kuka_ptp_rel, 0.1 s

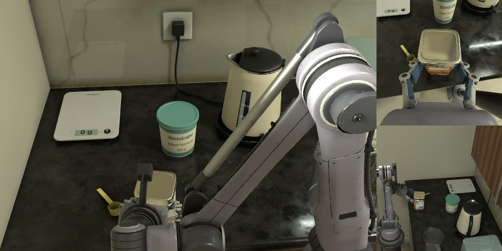R joints -44 15 152 -52 97 -84, 336 68 82, 45 -65 -62, -82 -57 -1, 73. Camera -45 426 714, 49 -60 -63, -77 -64 1

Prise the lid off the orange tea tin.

PTP_REL {A1 0.66, A2 -1.22, A3 -1.35, A4 1.39, A5 -0.66, A6 -0.22}
GRIP(63.5)
